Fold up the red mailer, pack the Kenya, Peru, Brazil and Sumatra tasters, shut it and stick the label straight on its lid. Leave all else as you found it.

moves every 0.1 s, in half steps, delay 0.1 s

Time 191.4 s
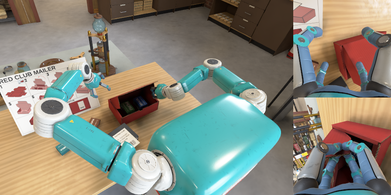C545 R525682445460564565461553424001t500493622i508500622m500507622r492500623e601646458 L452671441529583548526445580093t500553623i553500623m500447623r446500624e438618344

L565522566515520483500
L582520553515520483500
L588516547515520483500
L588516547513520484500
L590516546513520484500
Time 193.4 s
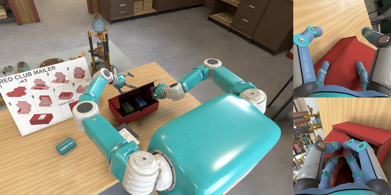C545 R525682445460564565461553424012t500487622i513500623m500513622r487500623e601646458 L488685462562562549533424555092t500553623i553500623m500448623r447500624e453643365

Rt500489501i516500500m500511501r488500500 Lm500496500
R508486488i509500500r493500500 Lr499500499
R517472474i502500500r498500500
R522462463
R524462462i498500500e485476500
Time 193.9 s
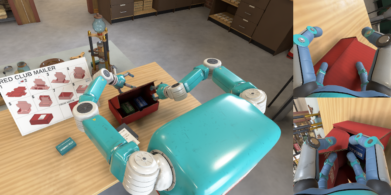C545 R528677440460564565461553424034t500476623i525500623m500523623r476500623e600644458 L488685462562562549533423555096t500553623i553500623m500444623r447500623e453643365

R524476458e481466501
R528498452t500501500m500498500r501500500e476486494 Lm500501500
R522514448503484497500t500505500i496500500m500495500r504500500e484502493 Lr498500500
R509524447508462493500e498502501
R492528454511448489500t500505500m500495500r504500500 Lm500501500
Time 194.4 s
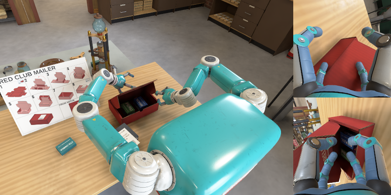C545 R533678428452563561473556421027t500480623i522500623m500520623r478500623e596641457 L488685462562562549533423555095t500553623i553500623m500445623r447500623e453643364

R476530462513444488500t500505500i496500500m500495500r505500500 Lm500501500
R467530466513444488500t500505500i496500501m500495500 Lm500502500r498500501
R465530467511444489500t500505500m500495500r505500500e508486503
R464530469511442489500t500505500i496500500m500495500r505500500e510480504 Lm500501500
R464530469511442489500t500505500i494500500m500495500r505500500e508484503
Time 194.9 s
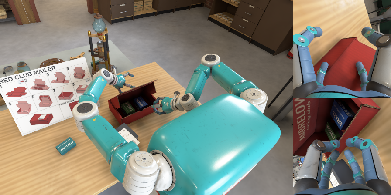C545 R524687418433564537522565427014t500487623i518500623m500514623r484500623e598638458 L488685462562562549533423555094t500553623i553500623m500446623r447500624e453643364

R464532469511444489500t500505500i494500500m500494500r505500500e501484502 Lr497500500
R463530467511444489500t500505500i495500500m500494500r505500500e490480497
R463530467513442488500t500505500i494500500m500494500r505500500e486476497
R464530469511444489500t500505500i494500500m500494500r505500500e478472494
R471522486508462493500t500505500i494500500r506500500 Lr498500499
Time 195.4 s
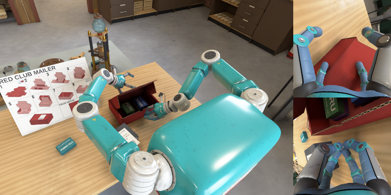C545 R513697409429570506562567458000t500494624i510500624m500507624r490500624e594632457 L488685462562562549533423555094t500553623i553500623m500446623r446500624e453643364

R481508506503484497500i493500499m500496499r506500499
R486500519t500503499i495500498m500495498r505500498
R487500522t500506496i491500495m500491495r509500495
R487500522t500506497i491500496r508500496
R487500522t500506497i491500496r509500496 Lr497500500
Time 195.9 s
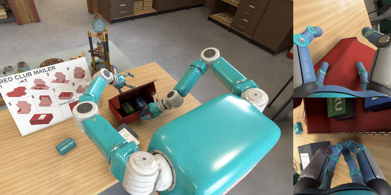C545 R509699413429571501566566463000t500495624i508500624m500506624r492500624e594630457 L488685462562562549533423555094t500553623i553500623m500446623r446500623e453643364

R491498514t500506497
R496498506
hold
hold
Ri493500496r508500496 L507496491505506502500
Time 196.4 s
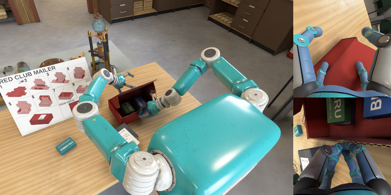C545 R507699415429571501566566463000t500495624i508500625m500506624r492500625e594629457 L488685462562562549533423555094t500553623i553500623m500446623r447500623e453643364

R501498497 L509496486509510507500
R510500477e492508497 L507498486507510508500r494500499
R523502454500502500500t500505497r507500496e487518494 L506500489507510508500r492500499
R536498434i493500496e485520495 L507500491512512508500r493500499
R544492426e482522492 L508500488515516511500r495500499
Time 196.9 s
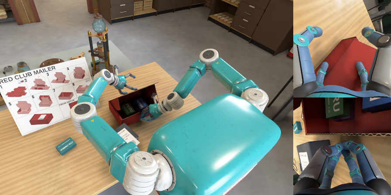C545 R512699406430571502565566463000t500495624i508500624m500506624r492500624e592632457 L490685460562561548542422545094t500553623i553500623m500446623r446500623e451643363

R546482426e477516490 L509500486519520516500
R542468432e471504488 L511498485525524518500e488496487
R525446455t500505497e479476491 L512502480529528523500r497500500e485500484
R509430484e494448496 L511502478531530524500r497500500e485506484
R490434517e514434503 L510510477529528523500r495500500
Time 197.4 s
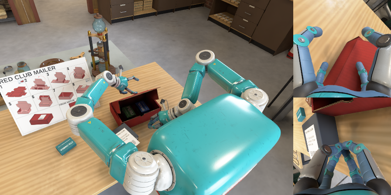C545 R520689393429571502565566463000t500495624i509500624m500506624r492500624e587629454 L493684456563561548563424515094t500553623i553500623m500446623r450500623e448643359

R475446540 L506512478526526522500
R478468532 L504514479525526520500r488500499
R491488514501498502500 L503516480523524519500r485500499
R487502520507488501500 L500516483514514514500r481500499
R478512541516480502500m500493496e523490508 L496516491505506507500r477500499
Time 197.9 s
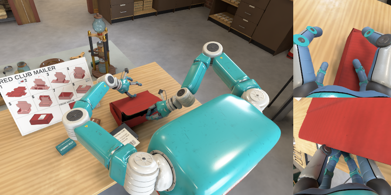C545 R516682399429570500566567467000t500495624i509500624m500506624r492500624e593620456 L495684453562561549574434488094t500553623i553500623m500446623r460500623e446644356

R479530556520478503500i494500496r506500496e522498506 Lr473500498
R486544555517478500500t500504497e523506510 Lr467500496
R491534542508488499500 Lr463500495
Rt500512492i482500489m500481488r518500489 L506516493r460500494
Rt500520485i471500478m500471476r529500478 Lr461500493
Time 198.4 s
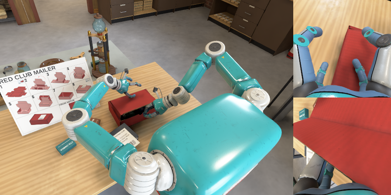C545 R513688408428569499569571487000t500495623i508500623m500505624r492500623e596621457 L494685453562561549574435487094t500554623i553500623m500446623r457500623e446644356

R498502505t500524483i467500473m500467471r533500473 Lr461500492
Rt500523483m500467471 Lr460500491
Rt500523483 Lr459500490
Lr458500489
R503500497496500500500i468500474r532500474 Lr458500488
R514506477491504499500t500523483 Lr457500487
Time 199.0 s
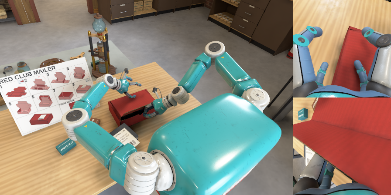C545 R513688408428569498569571486000t500496623i507500623m500504623r493500623e596621457 L494684453562561549574434487094t500553623i553500623m500446623r453500623e446644356

R527514461485510500500e499542503 L506518493496500501500r458500487
R538524472476520499500i468500473r532500473e514552507 L512518504490492496500
R545530495469526497500 L522518513483484490500r463500488
R548532522466530496500 L529514519481482486500r469500489
R545534538466530496500 L530512520481480486500r478500492
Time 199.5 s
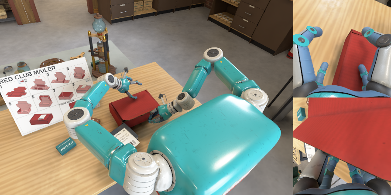C545 R523694402429570496566565461000t500496623i507500623m500505623r493500623e604635460 L496685455562562548570429499094t500553623i553500623m500446623r430500619e449644360

R544534540466530496500 L526508522481478486500r490500496
R538532541469526497500t500517488i476500482m500474481r525500482e587546502 L525502525484478487500r502500502
R517522536480516499500t500511494i485500491m500483490r515500491e558530499 L523498525484478487500r510500505
R497514531t500504498i495500498m500494497r505500498 L520496524483478485500r516500507
R486510529t500504498r505500497 L520496522481478484500r519500507
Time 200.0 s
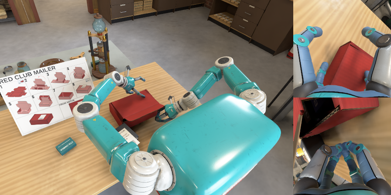C545 R530703413429570494556550434000t500496623i507500623m500505624r493500624e621644461 L503686462562562548557422526094t500554623i553500623m500446623r421500617e455643366

R488510529t500504497 L519496520482480488500r519500505
R494504522500496500500i494500496 L513494512491488493500r517500503
R496498517502494499500e505488502 L505496502
R494498517502494499500m500493496r506500497e507494501 L499498498
R494498517500492500500i494500497e509496501
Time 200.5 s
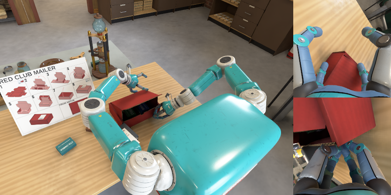C545 R528704420430571492558551436000t500495623i509500624m500506624r491500624e622642462 L506686465561562549547421540094t500553623i553500623m500446623r444500623e458642369

R496498517500492500500e505486502
R497498519500494500500 L503498501
R501498523 L506500510
R506498530 L512500519
R508500531 L514500525r496500500
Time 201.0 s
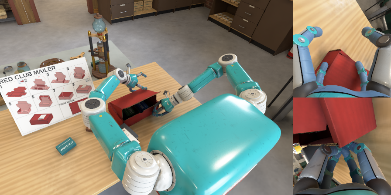C545 R527704425430570489561551439000t500495623i509500624m500506624r491500624e625638462 L505686468561562549547421539095t500553623i553500623m500445623r449500623e461642371

R508500531 L515500526
R508500531 L512498525r496500500
R507500527i494500497 L512498523m500502501r496500500
R503500518 L510498513r496500499
R503498501 Lm500503500r496500499
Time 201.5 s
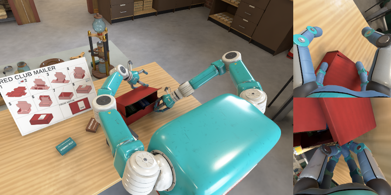C545 R529704432430570489561551439000t500495623i509500624m500506624r491500624e627634462 L507686474561562549547421540095t500553623i553500623m500445623r447500624e471643376

R512496476t500504498r505500497 Lm500503500
R520492453e508512499 L497498493m500503500
R524488441e508516499 L469496476503502503500
R521488440 L439496460506504504500m500500501
R509486441506496500500t500504497 L425496452506506504500m500499500
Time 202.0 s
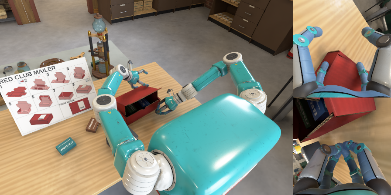C545 R533703422430571489561550439000t500495623i509500624m500506624r491500624e630639461 L503685471561562550549421538092t500553623i553500623m500448623r445500623e463643372

R498482441513494501500 L436494454507508506500r499500500
R491480441516494502500 L467496466513514510500r501500500
R488478442515494500500e442512501 L497500475519520514500r502500501
R484470450515494500500t500504498e433496499 L510504481520522518500
R478462457515494500500e433488499 L510506481521522520500
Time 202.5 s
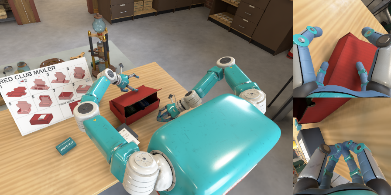C545 R532698407430571494564558449000t500495623i509500624m500506624r491500623e616643461 L493685462562561550559423522093t500553623i553500623m500447623r450500623e453644364

R475456465515494500500e435476498 L509508479523524519500r495500500
R472452473515494500500e435466494 L509508479523524519500r492500500
R471450475514494503500e441458491 L510508481523522519500r489500499
R474456478513494501500e449462490 L508508482519520516500r487500499
R484472487e468478491 L506506487511514511500r485500499
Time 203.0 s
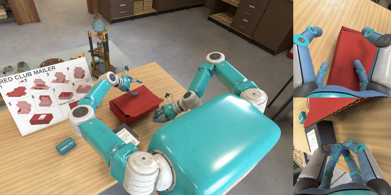C545 R525686399429571500565565462000t500495623i509500624m500506624r491500623e599634459 L496686458561561550573432493093t500553623i553500623m500447623r455500624e449645360

R496490495503498501500e493494499 Lr484500499
Lr483500498
R500498500500500500500 Lr482500498
Lr482500498
Lr482500498
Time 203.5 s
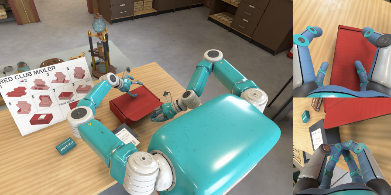C545 R523684398429571501566566464000t500495623i509500624m500506624r491500623e598633459 L496686457562561550575435488093t500553623i553500623m500447623r451500623e449645360

R501496502 L501506497498498501500r481500497
R493490516500496500500 L497504493494490496500r481500497
R484482530500494500500 L495504487490482491500r481500497
R482482535500494500500 L492502486487478490500r483500497
R482490535500492500500 L493502488491480493500
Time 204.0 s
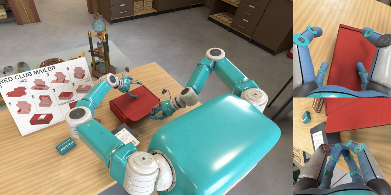C545 R521682402429571499567566466000t500495623i509500624m500506624r491500623e603629460 L495686456560561552572431499093t500553623i553500623m500447623r442500622e447644357

R481506533501492502500e519488503 L497502488501494502500r491500498
R483518528503492501500i495500497e509500501 L504504488508508510500r496500499
R492520518509484501500e512504504 L504506490512512513500r498500500
R501520513514476503500e514498503 L503510490512512513500r499500501
R504520511517474504500 L501512493508508510500r499500501
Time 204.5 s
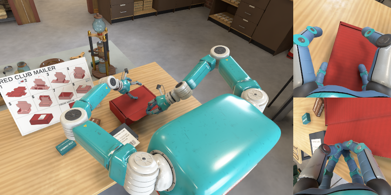C545 R517685410429570493570568477000t500495623i509500623m500505624r491500623e607627461 L495685453558561554574433496095t500553623i553500623m500445623r439500622e445643355

R504518509514478503500 Lr499500501
R498516501503498501500 Lm500504500r499500501
R496516495490518497500 L496516500m500505500r500500501
R496518489483526496500 Lm500506500r501500501
R496520489483526496500 Lm500507500r502500501
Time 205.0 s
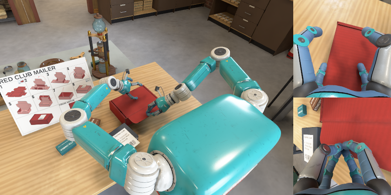C545 R517690410429570493570569480000t500495623i509500623m500505624r491500624e606633461 L495685453558561554575434493097t500553623i553500623m500443623r442500623e444643355

R497526493488514498500e492534497 Lr503500501
R496530500 Lm500507500
R495532504 Lm500508501r504500501
R493534509 Lr504500501
R491532514 Lm500509501r504500501
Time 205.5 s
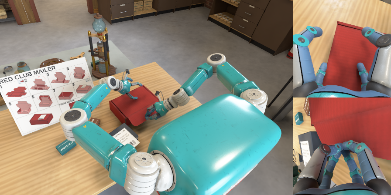C545 R516697410429570495568567470000t500495623i508500623m500505624r491500624e606641460 L495685453558561554575434493096t500553623i553500623m500444623r444500623e445643355

R495524509 Lr504500501
R513510484e499512498
R532500461499502498500t500504498i497500499e499514498 Lm500508500
R536498451m500494496e499522496 Lm500508500
R534502456e498526494
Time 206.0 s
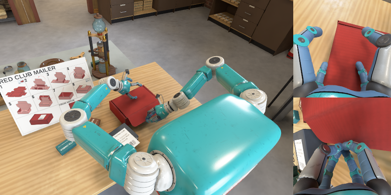C545 R520700406429571495568566469000t500494623i509500623m500505624r491500624e606645459 L495685453558561554575435493094t500553623i553500623m500446623r448500623e444643355

R518508475 Lr499500501
R504514494
Lr498500501
Rt500503498 Lm500506499
R500498500 Lr497500500
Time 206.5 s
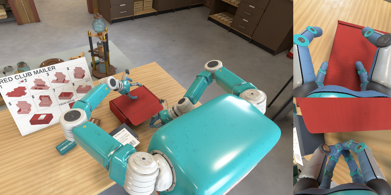C545 R523703401429571495568566469000t500494623i509500623m500506623r491500623e606649459 L494685453558561554576435493093t500553623i553500623m500447623r448500623e444643355

hold
R499496503 L500510500501498502500m500506500
R491490510 L499508503497494497500r496500500
R486484519 L498506505491488493500
R486488519 L498504505491488493500
R490492513 L500502506491488493500m500503500r498500501
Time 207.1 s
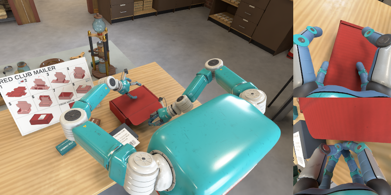C545 R521701404430571494569566469000t500494623i509500623m500506623r491500623e606646459 L493686454557562554573431501090t500553623i553500623m500450623r445500623e445643355

R490494513r506500497 L501498508489486489500m500501500
R486492519 L499496509483482485500m500500501
R483488522 L496496512478476478500m500500501
R483484522e494470502 L497498514474472474500r501500500
R481482523m500494497e494468502 L497498514473472474500m500500501
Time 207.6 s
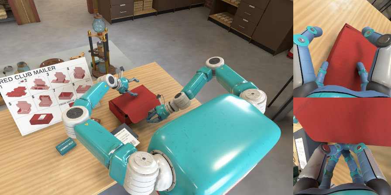C545 R518699408429571495568566468000t500494623i508500623m500506623r491500623e606642460 L491685457557561555559423525092t500553623i553500623m500448623r444500624e447642358

R481480523 L496498512473472474500r502500499
R481476523 L497500510476474477500
R481476523 L499500507479480480500m500501500
R482476520 L504500505486486486500m500500499
R483476522 L505498502493492492500
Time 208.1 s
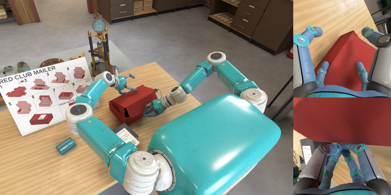C545 R513694414429571495568566469000t500494623i509500623m500506623r491500623e605635460 L488685460557562554539422548092t500553623i553500623m500448624r446500623e449641360

R483476522 L506498500m500499499
R484480519
R482484520 Lm500498500
R483488522e496478500
Lm500498500
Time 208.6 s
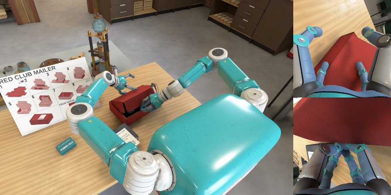C545 R509689419429571495568566469000t500494623i509500623m500506623r491500623e604630460 L488685461557562554538422549094t500553623i553500623m500447623r447500623e449641360

R496496506 Lr499500501
hold
Lr498500501
R500498500502498499500t500503498
R501498502502494499500 L508502493505502507500r497500500
R499498503 L508500488512506513500
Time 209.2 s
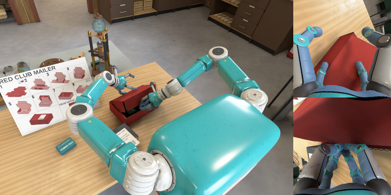C545 R508689420430571495569566469000t500494623i509500623m500506623r491500623e604629460 L488684461557561554538421549094t500553623i553500623m500446623r448500623e448641360

R499498503501496502500i496500498 L510504487512512514500r495500500
L510508487512514514500m500500501
L510510487512516514500r491500500e496498495
L507510486513518516500m500501500r489500499e496498491
L509506486516520519500r488500499
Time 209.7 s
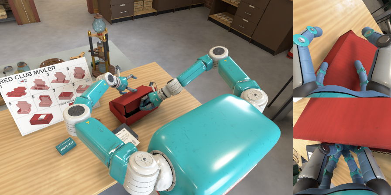C545 R508689420429570493569566471000t500494622i508500623m500506623r491500623e605628460 L490684458556561556551421534095t500553623i553500623m500445624r452500624e447640358

L510510483519520520500r486500499
Rt500508495i489500493m500487492r513500493 L510512483516518517500r484500498
R501494502502500499500t500517489i477500483m500475482r525500483 L507516484510516515500r481500498
R508492493t500523483i469500474m500467472r533500473 L505518485508516514500r478500497
R513482484 L505518485510514513500r475500497
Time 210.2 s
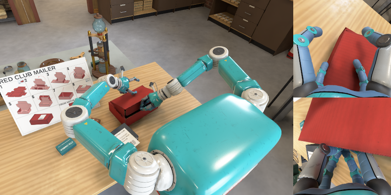C545 R509689419430571493569566471000t500496622i507500622m500505623r493500623e605629460 L492683456556561557566426515094t500553623i553500623m500447623r457500623e445640356

R508454488t500523484i470500475 L506516487509512512500r473500497
R498432501i470500475e505438496 L506512489506510510500r473500496
R484438519i469500475 L504504494505506507500r479500496
R474456532r532500474
R479476523t500523483 Lr491500498
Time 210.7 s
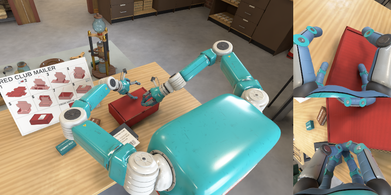C545 R508677421429571493569566471000t500496622i507500622m500504623r493500623e606617459 L493686454556561556572431505093t500553623i553500623m500447623r436500622e444642355

Rt500520486i473500479m500471477r528500479 Lr495500499
Rt500514491i481500487m500479486r520500487 Lr498500500
R502498499t500507496i491500495m500489494r510500494 Lr499500500
R502506499t500503498i496500498m500494497r505500498 L502494499r502500500
R505542502500502500500r505500497 L498460505r503500501
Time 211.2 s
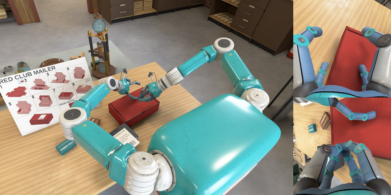C545 R506676423430571493569566471000t500495623i508500623m500505624r492500624e605617459 L493686454556562556572431505093t500553623i553500623m500447623r436500622e444641355

R507570501500504500500e495560509 L491430506t500497500i495500500m500505500r506500501
R506560500500504500500e495550504 L478442487t500490500i488500500m500512500r515500501
R502536499 L467470466i488500500m500512500r515500501
R501526497r506500497 L459482456500502504500i488500500m500512500r513500501
R504516500i495500497 L461488457498504512500t500496500i489500500m500511500r513500500
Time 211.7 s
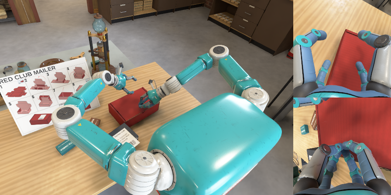C545 R507690423430571494569566470000t500495623i509500623m500506624r491500624e605629460 L486674449555563555573432505073t500544623i542500623m500458623r451500623e440634349

R511470517 L462482459499506520500t500497500i495500500m500505500r512500500
R522434534 L461482457499508529500t500495500i495500500m500505500r512500500
R527442558e549430500 L463482457497508531500r505500500
R532468580500502500500e548444496 L467484455497508531500t500495500r504500500
R530484591e548458496 L468486452496508532500t500497500i499500500m500501500r501500500
